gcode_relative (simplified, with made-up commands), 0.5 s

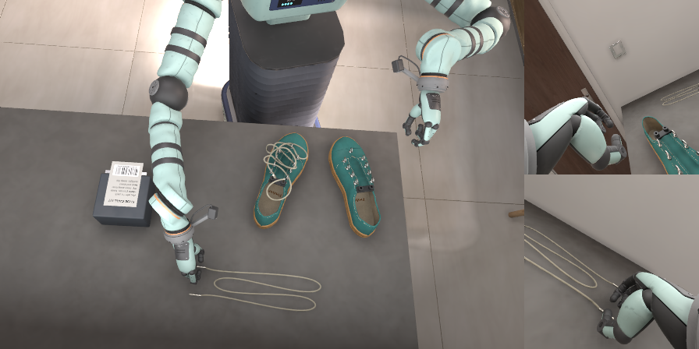R 726 -399 14, 10 29 -95, 94 -33 0, 7, tips 14 26 90, 15 54 92, 5 37 62. L 583 119 202, 32 -34 -88, -94 0 -34, 7, tips 15 -25 90, 15 -54 92, 5 -36 62. Base. Camera 917 -356 1014, -36 14 -92, 23 97 6

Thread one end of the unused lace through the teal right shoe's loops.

T1 G91 G1 X3.0 Y4.1 Z-5.5 A0.0 B0.0 C0.0 S7.1
T2 G91 G1 X-0.5 Y0.0 Z-0.8 A0.0 B0.0 C0.0 S6.9
